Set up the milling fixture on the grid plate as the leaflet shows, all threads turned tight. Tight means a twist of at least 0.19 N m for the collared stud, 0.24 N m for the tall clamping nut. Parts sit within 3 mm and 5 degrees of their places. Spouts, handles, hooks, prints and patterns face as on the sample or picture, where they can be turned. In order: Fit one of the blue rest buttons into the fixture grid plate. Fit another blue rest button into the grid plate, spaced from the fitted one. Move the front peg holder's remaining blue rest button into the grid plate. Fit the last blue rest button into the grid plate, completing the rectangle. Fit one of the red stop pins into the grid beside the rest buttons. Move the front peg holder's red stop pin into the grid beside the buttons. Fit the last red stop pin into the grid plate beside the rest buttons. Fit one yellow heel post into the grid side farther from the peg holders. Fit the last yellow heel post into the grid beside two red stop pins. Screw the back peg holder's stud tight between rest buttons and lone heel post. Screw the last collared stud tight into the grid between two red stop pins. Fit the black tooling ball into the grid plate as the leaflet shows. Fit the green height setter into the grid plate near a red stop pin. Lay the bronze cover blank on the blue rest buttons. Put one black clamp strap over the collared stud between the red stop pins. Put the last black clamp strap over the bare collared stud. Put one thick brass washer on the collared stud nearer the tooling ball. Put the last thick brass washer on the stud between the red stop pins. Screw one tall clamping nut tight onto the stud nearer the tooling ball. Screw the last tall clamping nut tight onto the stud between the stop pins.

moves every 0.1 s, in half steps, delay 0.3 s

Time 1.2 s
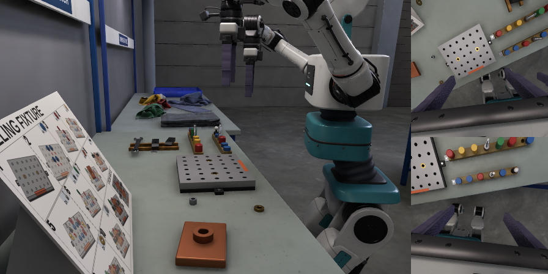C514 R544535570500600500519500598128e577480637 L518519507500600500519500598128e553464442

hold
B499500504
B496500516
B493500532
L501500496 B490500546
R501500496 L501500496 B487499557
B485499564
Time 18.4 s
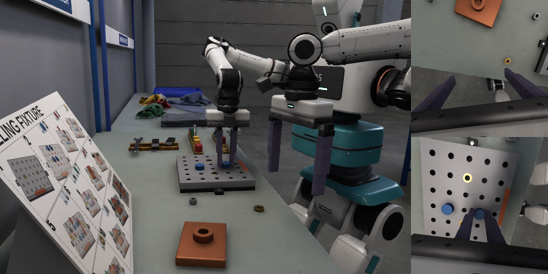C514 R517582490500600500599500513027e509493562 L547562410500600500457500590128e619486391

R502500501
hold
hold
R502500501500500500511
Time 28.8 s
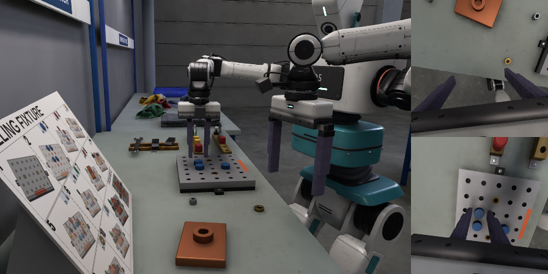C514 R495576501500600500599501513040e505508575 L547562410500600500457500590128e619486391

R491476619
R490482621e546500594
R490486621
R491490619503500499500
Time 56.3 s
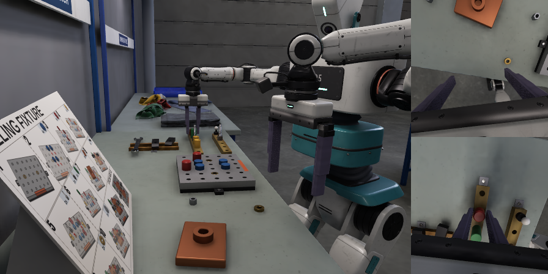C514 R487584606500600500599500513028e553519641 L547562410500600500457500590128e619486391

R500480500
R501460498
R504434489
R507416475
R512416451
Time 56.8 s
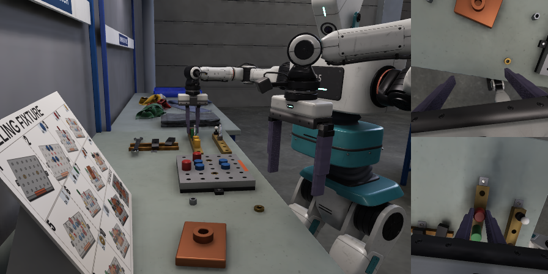C514 R486582606500600500599500513028e553519641 L547562410500600500457500590128e619486391

R521426427
R528446406
R533466391
R533484385
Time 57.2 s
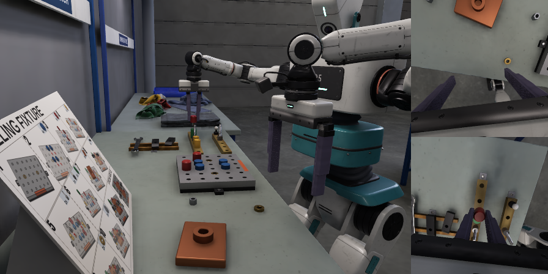C514 R488566600500600500599500513028e549517640 L547562410500600500457500590128e619486391

R534498383e445474458
R534508381
R534514381
R534522383
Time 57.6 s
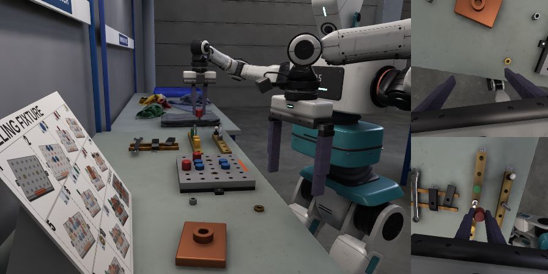C514 R495557577500600501599500513028e538513633 L547562410500600500457500590128e619486391

R534526383
R534530383e441482419
R531534386e446486412
R528538393e453494410
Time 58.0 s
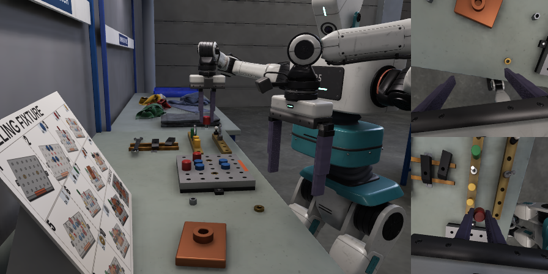C514 R503560551500600501599500513028e524508620 L547562410500600500457500590128e619486391

R527540402e461500411
R522538419
R517534438
R509528461
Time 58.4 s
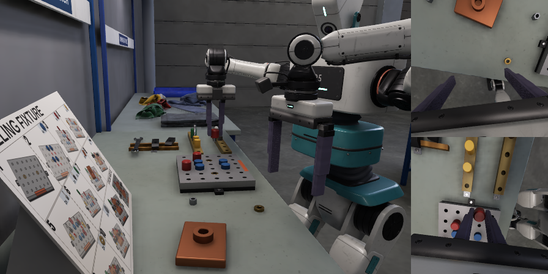C514 R510568526500600501599500513028e512505600 L547562410500600500457500590128e619486391

R505522479
R501512490
R501502496
hold
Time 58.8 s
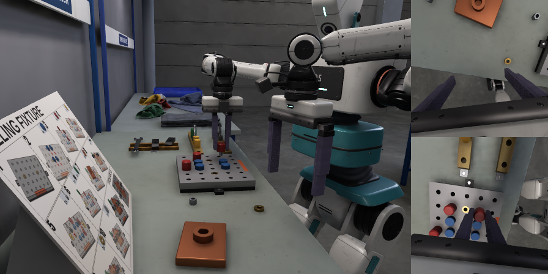C514 R514575512500600500599500513028e507507587 L547562410500600500457500590128e619486391

hold
R500504500
R500508500
R500512500
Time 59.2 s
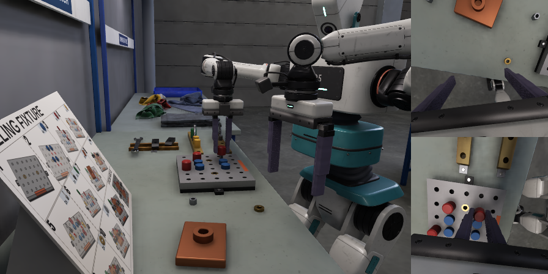C514 R514577511500600500599500513028e507508585 L547562410500600500457500590128e619486391

R498516499
R500520500
R500520500
R500520500
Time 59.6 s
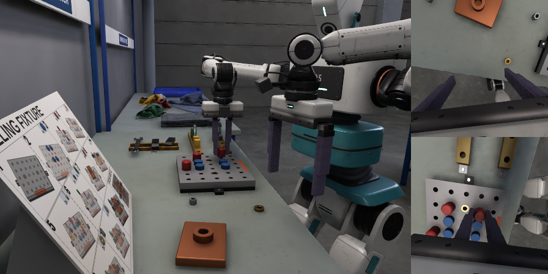C514 R514579511500600500599500513028e507509585 L547562410500600500457500590128e619486391

R500518500
R500508500
R500502500
hold
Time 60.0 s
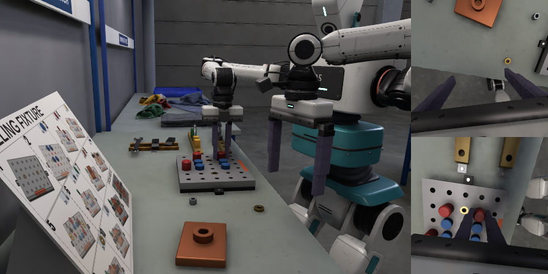C514 R514582511500600500599500513028e506510585 L547562410500600500457500590128e619486391

hold
R500498500
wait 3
R500500500500500500511
hold
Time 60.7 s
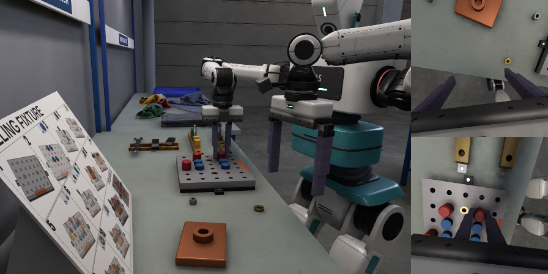C514 R514582511500600500599500513028e507510585 L547562410500600500457500590128e619486391

hold
hold
hold
hold
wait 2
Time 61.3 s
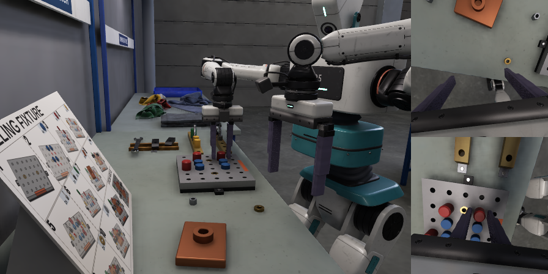C514 R514582511500600500599500513039e507510585 L547562410500600500457500590128e619486391

R500484500
R500466500
R499454502
R497452509
R485462531
R472472556
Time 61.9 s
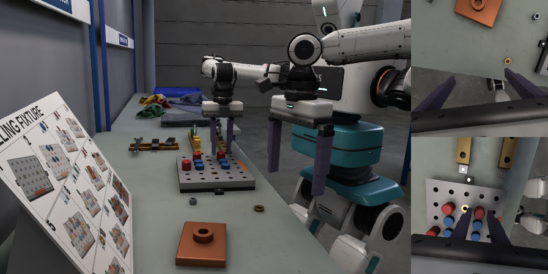C514 R514577511500600500599500513039e507509585 L547562410500600500457500590128e619486391

R462482580
R454490596
R452498604
R452504604e547514584
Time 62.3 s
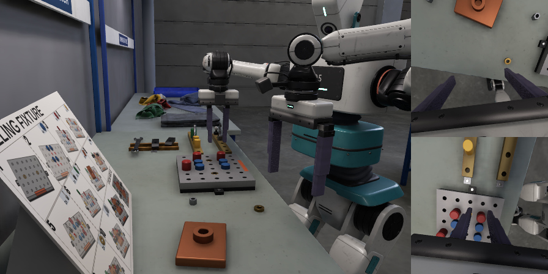C514 R510569520500600500599500513039e509506593 L547562410500600500457500590128e619486391

R455510595e544512568
R462516580e539514553
R470524562e529514538
R479532543e519514524
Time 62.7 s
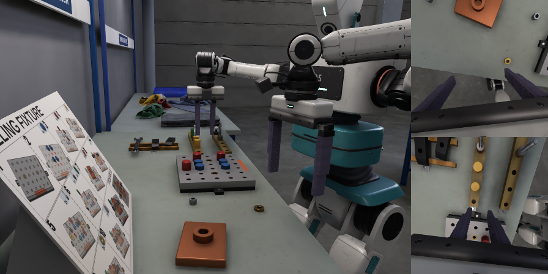C514 R499569542500600499599500513039e518509613 L547562410500600500457500590128e619486391

R488542521e511510512
R496550505
R500542500
R502530501
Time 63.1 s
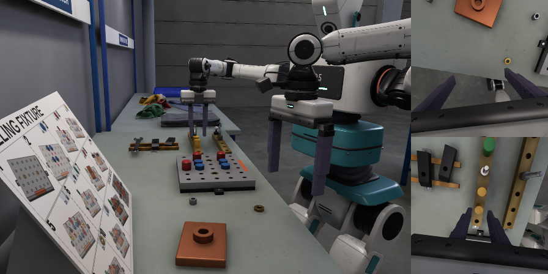C514 R493575555501600500599500513039e525513622 L547562410500600500457500590128e619486391

R500514500
R501504498
hold
hold
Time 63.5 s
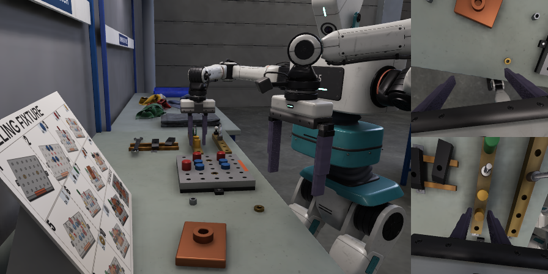C514 R493583555500600500599500513039e526514622 L547562410500600500457500590128e619486391

R500500500500500500461
hold
hold
hold
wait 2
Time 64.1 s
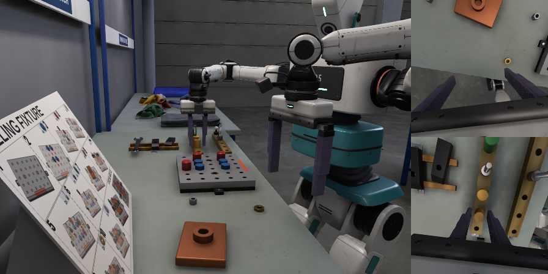C514 R493584555500600500599500513039e526515622 L547562410500600500457500590128e619486391

R500496500
R500480500
R499458497
R501436490
R504422476
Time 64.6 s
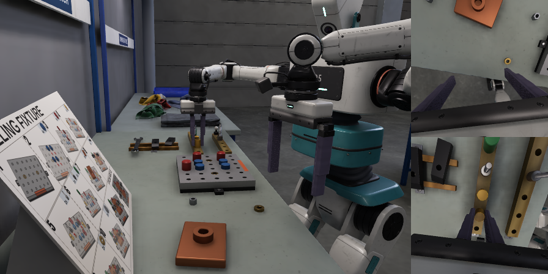C514 R493583555500600500599500513023e526515622 L547562410500600500457500590128e619486391

R509424448
R515438419
R519458396e449466419
R521476384e451466407
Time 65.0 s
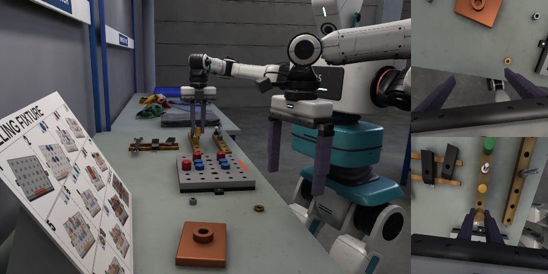C514 R494568551500600500599500513023e524511620 L547562410500600500457500590128e619486391

R522490379e456476400
R523502377e462486394
R523510377e471490393
R522518379e479496387
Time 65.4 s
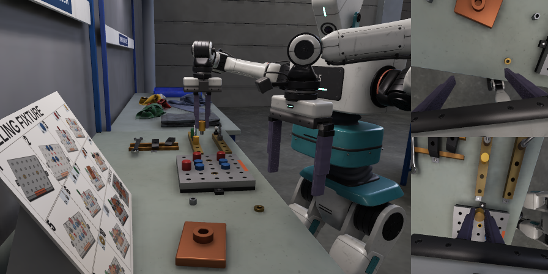C514 R498560527500600501599500513023e513504603 L547562410500600500457500590128e619486391

R522524381e488502388
R521528383e497504391
R519532388
R516534398
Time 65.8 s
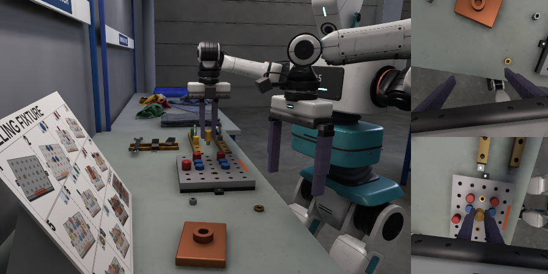C514 R504563500501600501599499513023e506502577 L547562410500600500457500590128e619486391

R514532416
R511532438
R505528461
R502524482
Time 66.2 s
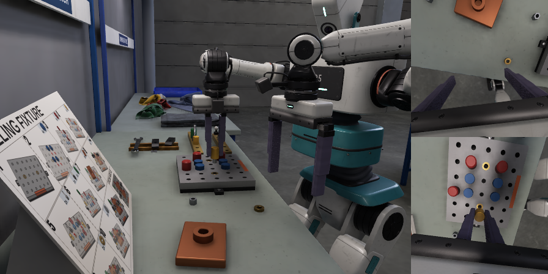C514 R508570476501600501599499513023e507504553 L547562410500600500457500590128e619486391

R500512494
R498504499
hold
hold
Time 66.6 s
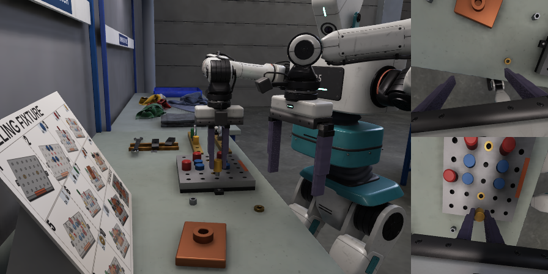C514 R510576469500600500599500513023e509507544 L547562410500600500457500590128e619486391

R500502500
R500506500
R498512499
R500516500
R500518500
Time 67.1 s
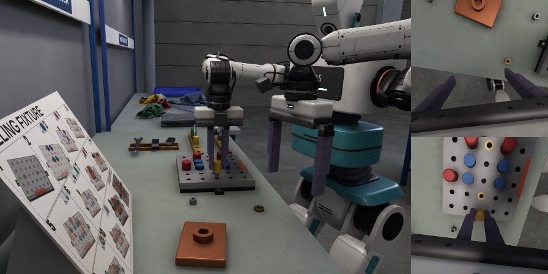C514 R509577469500600500599500513023e509508544 L547562410500600500457500590128e619486391

R500520500
R500522500
R500522500
R500510500
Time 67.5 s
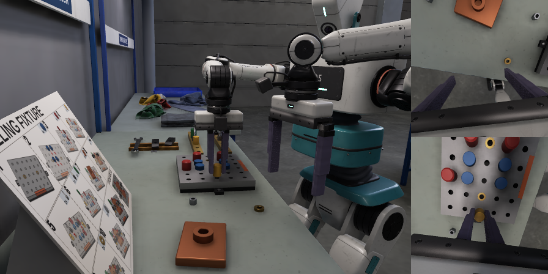C514 R509580469500600500599500513023e509509544 L547562410500600500457500590128e619486391

R500502500
R500500500
hold
hold
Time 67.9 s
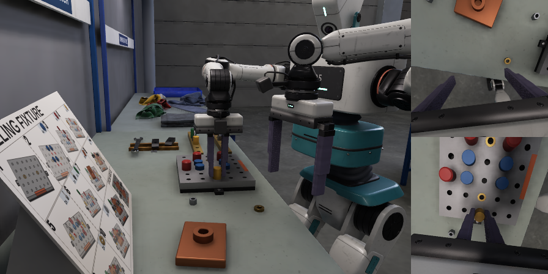C514 R509581469500600500599500513023e509510544 L547562411500600500457500590128e619486391

R500502500500500500511
hold
hold
hold
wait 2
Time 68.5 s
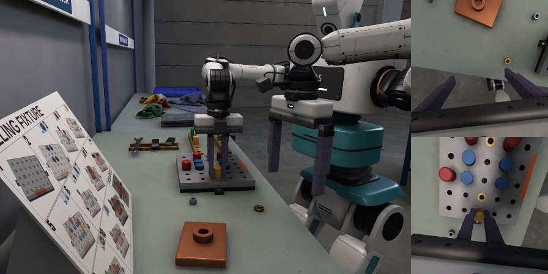C514 R509581469500600500599500513023e509510544 L547562410500600500457500590128e619486391

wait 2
R500482500
R500464500
R499452504
R498450512500500500504
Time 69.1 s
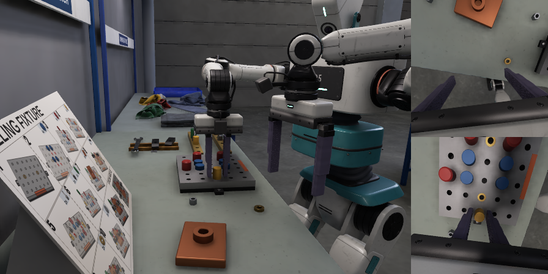C514 R509581469500600500599500513034e509510544 L547562410500600500457500590128e619486391

R493462533
R489476557
R486486584
R481488604
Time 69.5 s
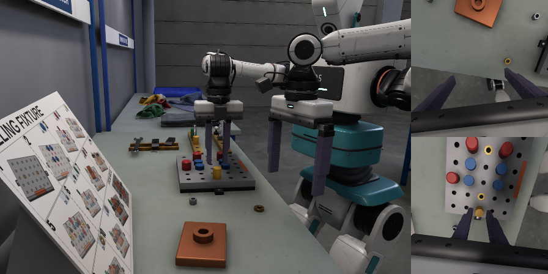C514 R509571471500600500599500513034e509506545 L547562410500600500457500590128e619486391

R481492612
R480496614
R479498616
R479498616e518502608
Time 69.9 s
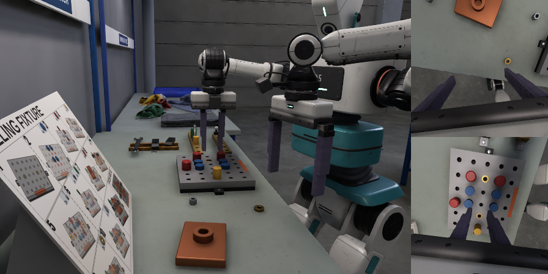C514 R505568490500600499599500513038e506504563 L547562410500600500457500590128e619486391

R480500614e527504606
R480502614e535508603
R479504616
R480506614
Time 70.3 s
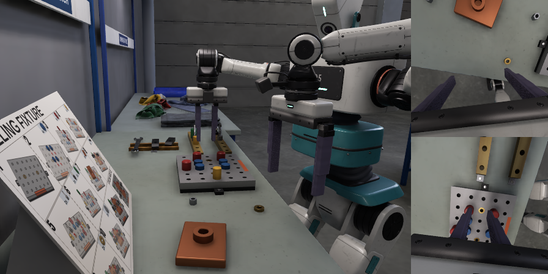C514 R501567516500600499599500513038e508505588 L547562410500600500457500590128e619486391

R481510612
R481512610
R482512602
R485514588
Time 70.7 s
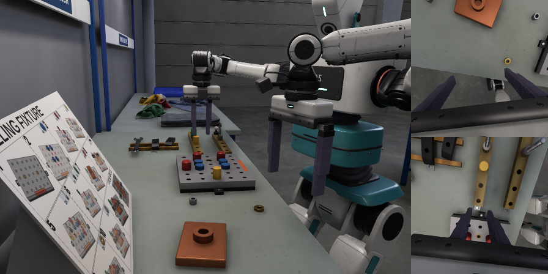C514 R496568541500600499599500513038e517508611 L547562410500600500457500590128e619486391

R487522568
R491528550
R495540528
R497548508
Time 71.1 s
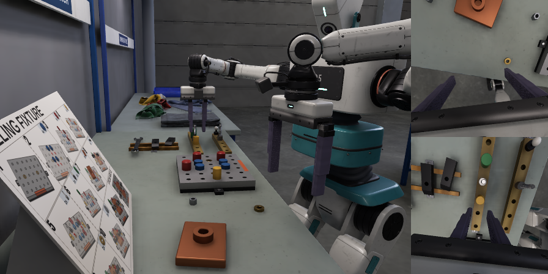C514 R493571562500600499599500513038e529513626 L547562410500600500457500590128e619486391

R500542500
R501528498
R500514500
hold
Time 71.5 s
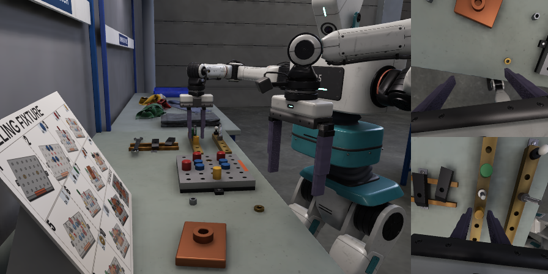C514 R492581568500600500599500513038e534515630 L547562410500600500457500590128e619486391

hold
hold
R500500500500500500462
hold
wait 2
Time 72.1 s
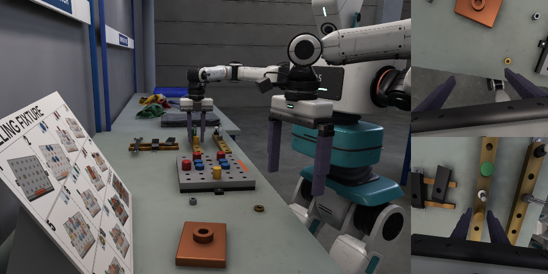C514 R492583568500600500599500513038e534516630 L547562410500600500457500590128e619486391

hold
hold
R500490500
R500474500
R499452496
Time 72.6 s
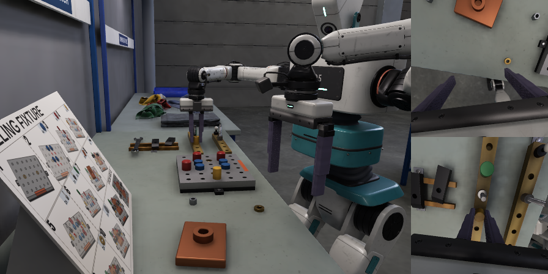C514 R492583568500600500599500513023e534516630 L547562410500600500457500590128e619486391

R503434492
R506432477
R510442453e471476473
R517458426e456470455
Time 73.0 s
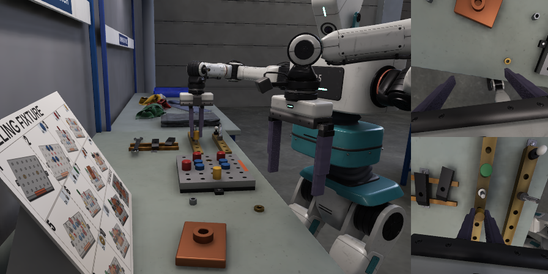C514 R492576567500600500599500513023e533515630 L547562410500600500457500590128e619486391

R523474402
R527494391
R526508388
R524518394
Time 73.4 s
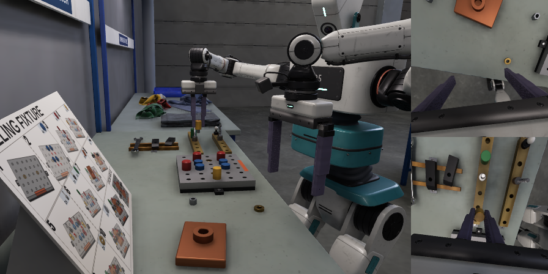C514 R495565554500600500599500513023e527510623 L547562410500600500457500590128e619486391

R522524406
R518530424e471498437
R513534443e480502453
R508532465e488508473
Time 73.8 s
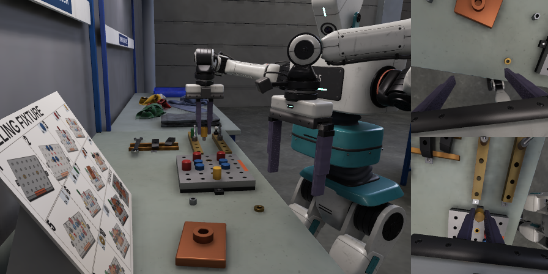C514 R500567530500600501599499513023e514507606 L547562410500600500457500590128e619486391

R503528486e495512490
R501518498e499508502
R500508500e501504504
Re500500500
